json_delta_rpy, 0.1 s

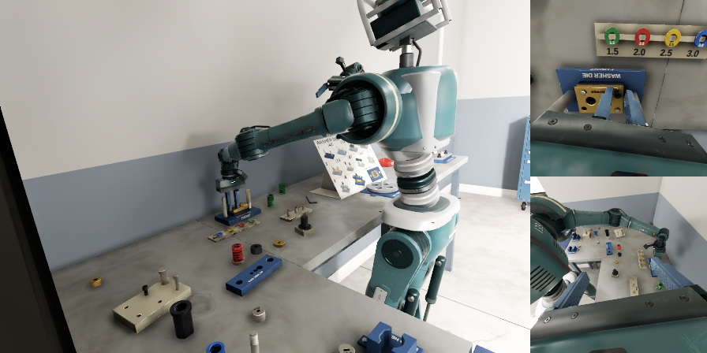R 358 -105 466, -5 90 -44, 99 11 11, 110. L 590 263 62, 0 0 -100, 20 98 0, 21. Base. Camera -344 925 461, 72 -65 -24, -69 -72 -8

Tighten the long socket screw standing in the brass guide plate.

{"left": {"grip": 0.24}}
